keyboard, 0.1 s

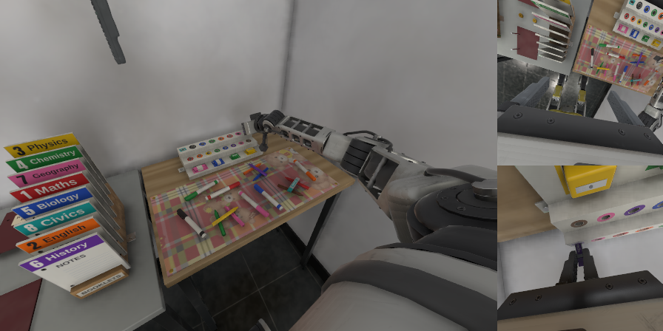R -6 377 702, -43 49 75, -87 0 -50, 12. L -220 40 241, 0 100 0, 81 0 58, 110. Base. Head -36 40. Camera 460, 0 64 77, 100 0 0

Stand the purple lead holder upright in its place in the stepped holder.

R> z14
